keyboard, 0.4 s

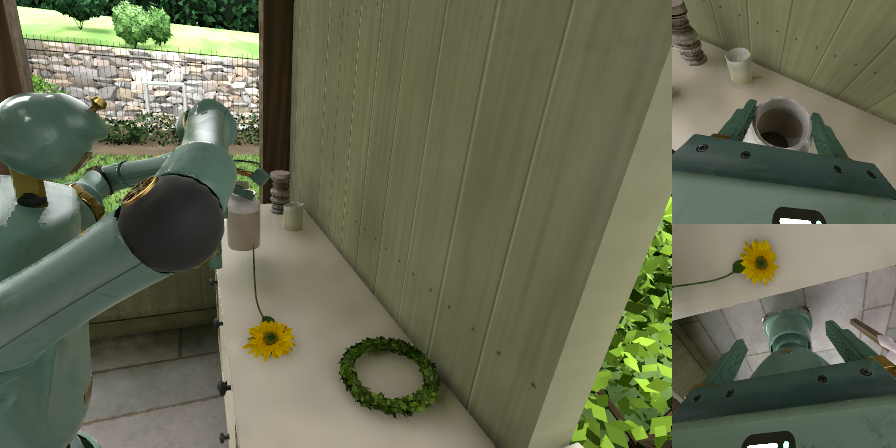R -200 295 614, 0 100 0, 34 0 -94, 110. L -261 346 1123, 71 50 49, 57 0 -82, 74. Camera 570, 3 36 93, 100 -7 0

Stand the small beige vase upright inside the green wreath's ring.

L> d1 r24 s1 x10
